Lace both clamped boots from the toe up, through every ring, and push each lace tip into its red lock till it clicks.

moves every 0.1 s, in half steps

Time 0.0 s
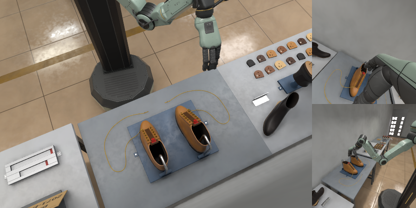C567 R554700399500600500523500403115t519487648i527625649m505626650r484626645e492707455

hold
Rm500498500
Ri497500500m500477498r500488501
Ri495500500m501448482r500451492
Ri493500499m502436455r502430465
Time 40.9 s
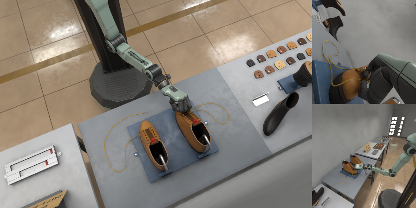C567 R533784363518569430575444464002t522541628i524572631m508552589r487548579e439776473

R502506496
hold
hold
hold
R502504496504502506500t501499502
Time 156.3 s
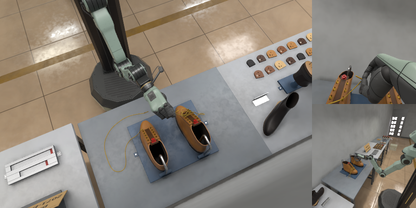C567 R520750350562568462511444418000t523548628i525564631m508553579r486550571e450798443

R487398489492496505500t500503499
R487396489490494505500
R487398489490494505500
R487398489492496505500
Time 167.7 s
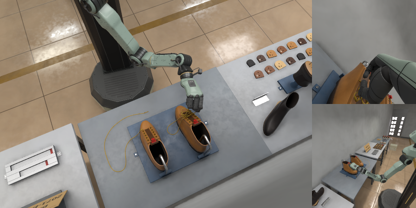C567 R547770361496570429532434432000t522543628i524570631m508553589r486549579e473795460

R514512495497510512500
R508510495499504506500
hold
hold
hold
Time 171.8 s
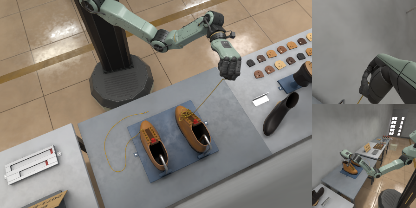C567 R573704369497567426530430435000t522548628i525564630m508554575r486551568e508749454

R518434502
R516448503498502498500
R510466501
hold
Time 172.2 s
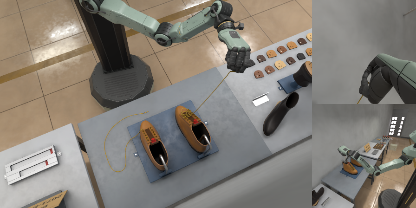C567 R577692370496566425529429435000t522548628i525564630m508554575r486551568e512737455

R500498500
hold
hold
hold
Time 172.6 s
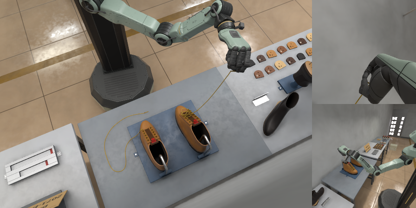C567 R577692370496566425529429436000t522548628i525564630m508554575r486551568e512737454

hold
hold
hold
R500498500
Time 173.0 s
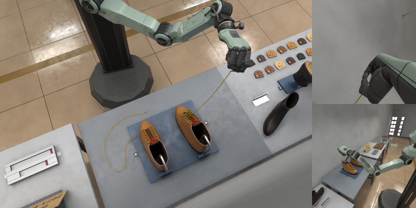C567 R577692370496566425529429436000t522548628i525564630m508554575r486551568e512737454

hold
hold
hold
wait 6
R494520497500498498500
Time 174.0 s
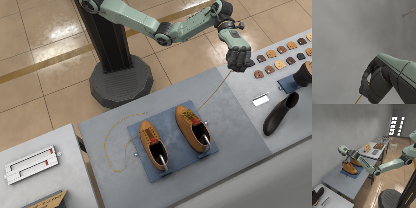C567 R577692370497566425529429436000t522548628i525564630m508554575r486551568e512737454

R487542493500496496500
R483562489497496494500
R479574488497494492500
R475588486497492490500
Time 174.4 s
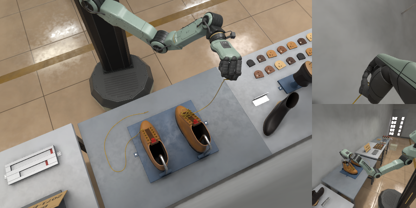C567 R573707368503565424528427438000t522548628i525564630m508554575r486551568e507751454

R473598486495492488500
R471604484495494488500
R473604484497494490500
R473602484497492490500
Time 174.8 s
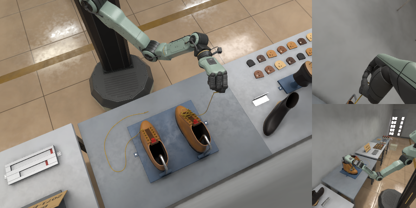C567 R568730364513562423525422442000t522548628i525564630m508554575r486551568e494773455

R471602484497492488500
R471600484495492488500
R468594483495492488500
R464580483493492487500
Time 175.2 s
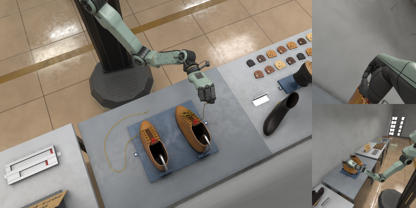C567 R561751360524557422521418446000t522548628i525564630m508554575r486551568e478790458

R456562482489492483500
R448542478484494481500
R444524479482494481500
R450516482487496487500
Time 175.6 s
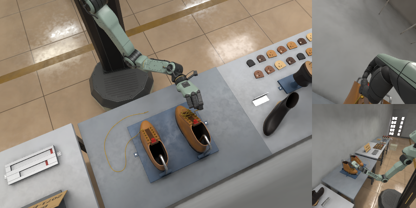C567 R550759356535544417512410457000t522548628i525564630m508554575r486551568e464800461

R461516485494498495500
R469514489498500498500
R473512490
R483508493
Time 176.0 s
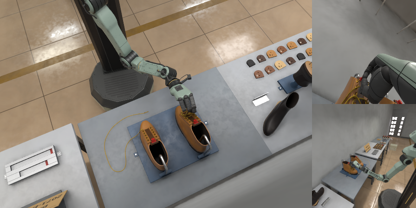C567 R544762353536542417511410459000t522548628i525564630m508554575r486551568e457803462

hold
hold
hold
hold
hold
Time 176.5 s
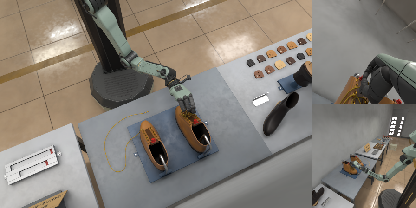C567 R544762353536542417511410459000t522548628i525564630m508554575r486551568e457804462

hold
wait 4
R498500498507494489500
R496500496512486477500
R496500496514484475500
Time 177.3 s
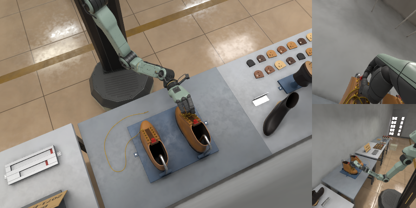C567 R544762353544543421505411455000t522548628i525564630m508554575r486551568e456804462

R496502496516484475500
R496502496516484475500
R496502496514486475500
R496506496514486475500
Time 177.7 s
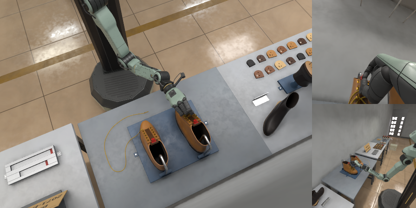C567 R544762353563541433493418443000t522548628i525564630m508554575r486551568e453805461

R496508494514486477500
R499510494509490485500
R502512496503496494500
R500510498
